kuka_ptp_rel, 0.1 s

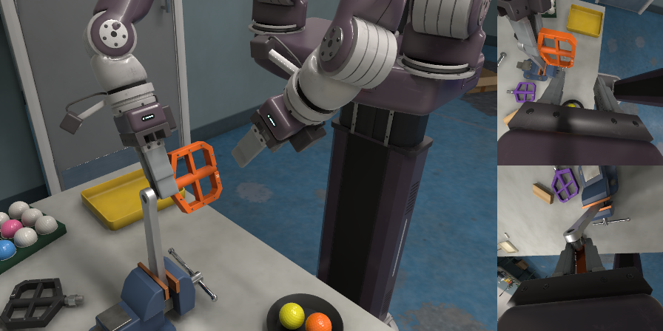R joints -14 48 15 74 -144 -44 -2, 527 20 256, -2 42 -91, -20 -89 -40, 22. L joints 10 25 23 107 56 50 34, 413 103 314, 0 -64 -77, -100 0 0, 55. Torso joints 848. Base. Camera 816 497 614, -60 -62 -51, -72 69 1

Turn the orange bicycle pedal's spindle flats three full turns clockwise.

R: PTP_REL {A1 3.28, A2 1.39, A3 2.25, A4 -1.20, A5 10.11, A6 -5.10, A7 -10.78}
R: GRIP(0.0)
